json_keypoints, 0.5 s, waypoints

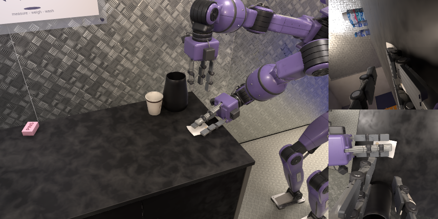R 776 -74 1062, 0 0 -100, 100 3 0, 38. L 767 -39 900, 95 25 -19, -18 -5 -98, 26. Camera 1194 672 1536, -30 -77 -57, -93 36 1
{"right": {"points": [775.8, -73.9, 1182.4, 746.9, -74.7, 1062.4, 804.5, -72.9, 1062.3]}, "left": {"points": [653.3, -69.3, 922.6, 763.1, -40.5, 877.1, 771.5, -38.2, 922.2]}}

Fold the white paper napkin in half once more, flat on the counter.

{"right": {"points": [776.2, -74.0, 1182.1, 747.3, -74.8, 1062.1, 804.9, -72.9, 1062.1]}, "left": {"points": [650.8, -69.4, 949.7, 760.2, -41.8, 902.6, 769.3, -39.3, 948.0]}}
